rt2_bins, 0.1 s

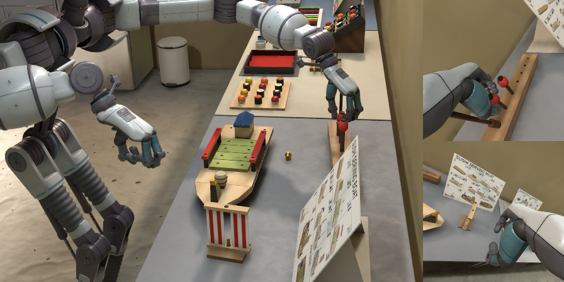R 528 -465 282, 1 0 -100, 98 -21 1, 16, tips 24 32 133, 26 84 135, 9 54 93. L 927 209 160, 0 0 -100, -91 42 0, 27, tips 22 -32 154, 33 -79 155, 9 -80 154. Base. Camera 1179 -1624 1000, -33 83 -45, 94 34 -6

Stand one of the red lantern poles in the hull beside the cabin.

0 128 128 128 128 128 128 221 128 128 128 128 128 128 128 128 128 128 128 128 128 128 128 202 128 128 128 128 130 128 128 128 128 128 128 128
